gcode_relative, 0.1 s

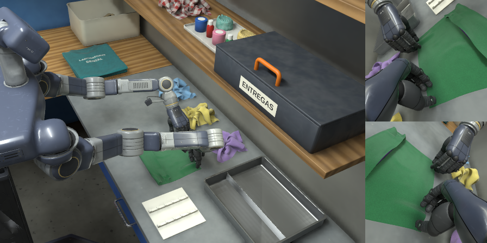R 615 -56 15, 1 1 -100, 8 100 1, 25, tips 15 17 125, 21 60 126, 4 56 125, -13 57 121, -28 57 109. L 609 112 16, 0 1 -100, -14 99 1, 18, tips 15 -22 126, 21 -56 125, 4 -55 126, -12 -56 122, -28 -57 109. Base. Camera 13 -1054 1126, 37 69 -62, 89 -45 4

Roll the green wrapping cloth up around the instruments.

T1 G91 G1 X0.2 Y0.0 Z-0.7 A0.0 B0.0 C0.0 S8.5
T1 M100 (middle) 0.0 -1.4 0.1
T1 M100 (ring) 0.0 -1.5 0.0
T1 M100 (little) -0.1 -1.5 0.0
T2 G91 G1 X0.4 Y-0.1 Z0.1 A0.0 B0.0 C0.0 S0.0
T2 M100 (thumb) -0.1 -1.7 -0.2
T2 M100 (index) 0.0 1.3 0.0
T2 M100 (middle) 0.0 1.8 0.1
T2 M100 (ring) 0.0 1.5 0.0
T2 M100 (little) 0.5 1.7 0.0
